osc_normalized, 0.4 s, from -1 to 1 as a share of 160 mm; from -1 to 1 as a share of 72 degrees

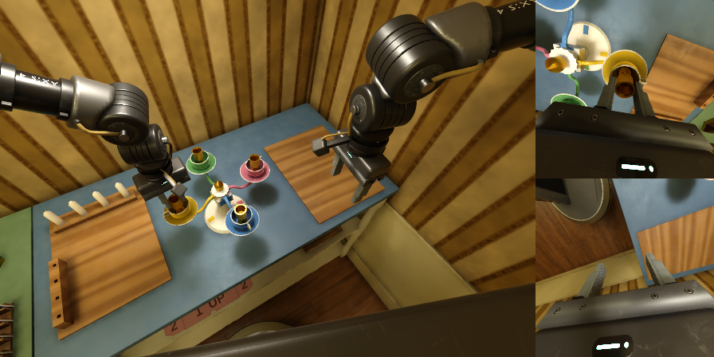R 411 -235 1080, 0 0 -100, 97 24 0, 70. L 503 175 971, 0 0 -100, -42 91 0, 30. Base. Camera 125 -12 1530, 59 -9 -80, -16 -99 0

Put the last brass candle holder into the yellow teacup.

[0.000, 0.000, 0.000, 0.000, 0.000, 0.000, -0.27, 0.000, 0.001, 0.000, -0.006, 0.004, -0.004, 0.18, 0.000, 0.000, 0.000]
